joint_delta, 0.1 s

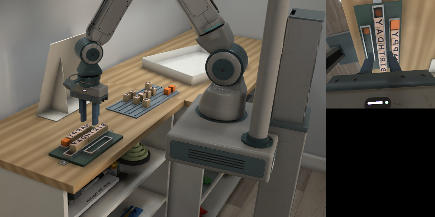R joints -1 31 26 123 -26 31 -36, 443 162 895, 1 0 -100, 99 -13 1, 34. Torso joints 543. Base. Camera -176 1294 1505, 29 -87 -40, -94 -34 5

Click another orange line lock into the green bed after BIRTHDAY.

R591469501558499469428500 B500500500
